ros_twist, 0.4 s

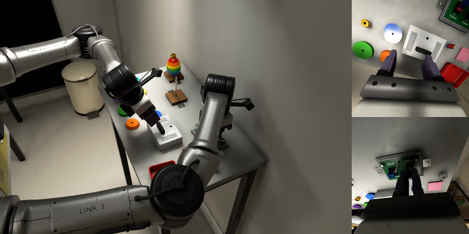R 642 -70 54, 0 0 -100, 1 -100 0, 12. L 477 57 91, 39 7 -92, 19 -98 0, 60. Base. Camera 299 -545 684, 30 65 -70, 91 -42 -1

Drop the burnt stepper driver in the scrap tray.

right_twist: {linear: {x: -0.121, y: -0.044, z: 0.060}, angular: {x: 0.10, y: -0.20, z: 0.00}}
right_gripper: {position: 0.000}
left_twist: {linear: {x: 0.000, y: 0.000, z: 0.000}, angular: {x: 0.00, y: 0.00, z: 0.00}}
left_gripper: {position: 0.060}
cmd_vel: {linear: {x: 0.000, y: 0.000}, angular: {z: 0.000}}
